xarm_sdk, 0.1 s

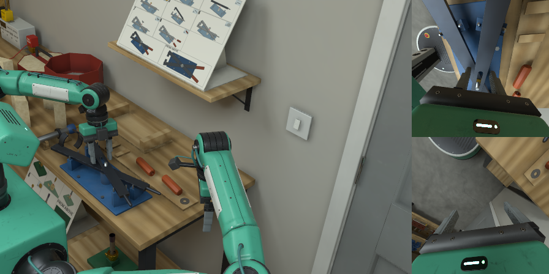R 501 -250 958, -1 1 -100, 64 77 0, 110. L 478 203 895, -5 -17 -98, 97 -25 0, 44. Base. Camera -256 -941 1830, 62 58 -53, 72 -69 8
right.set_servo_cartesian([500.6, -250.0, 958.4, -179.9, -0.5, 140.0])
right.set_gripper_position(850)
left.set_servo_cartesian([478.2, 203.5, 895.3, -179.8, 10.3, 75.6])
left.set_gripper_position(341)
base.move(0.0, 0.0, 0.0)

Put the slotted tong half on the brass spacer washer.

right.set_servo_cartesian([500.7, -250.0, 958.1, -179.9, -0.6, 140.0])
left.set_servo_cartesian([478.1, 203.5, 895.2, -179.6, 10.2, 75.6])
left.set_gripper_position(388)
